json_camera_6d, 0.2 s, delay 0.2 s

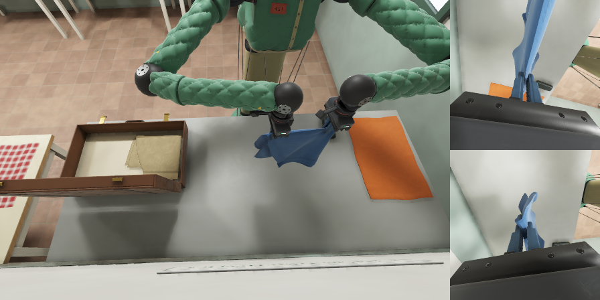R 179 -55 782, 2 44 90, -12 -89 44, 10. L 383 -80 789, 2 43 90, -13 -89 43, 8. Base. Camera 1894, -2 -43 -90
{"right": {"position": [0.179, -0.055, 0.782], "rotation": [-0.992, 0.119, -0.038, -0.124, -0.890, 0.439], "gripper": 0.010}, "left": {"position": [0.383, -0.080, 0.789], "rotation": [-0.992, 0.121, -0.038, -0.125, -0.893, 0.433], "gripper": 0.008}, "base": [0.000, 0.000, 0.000]}

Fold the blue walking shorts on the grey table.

{"right": {"position": [0.182, -0.071, 0.788], "rotation": [-1.000, 0.009, 0.014, -0.002, -0.900, 0.435], "gripper": 0.005}, "left": {"position": [0.388, -0.072, 0.784], "rotation": [-1.000, 0.009, 0.015, -0.002, -0.902, 0.431], "gripper": 0.007}, "base": [0.000, 0.000, 0.000]}
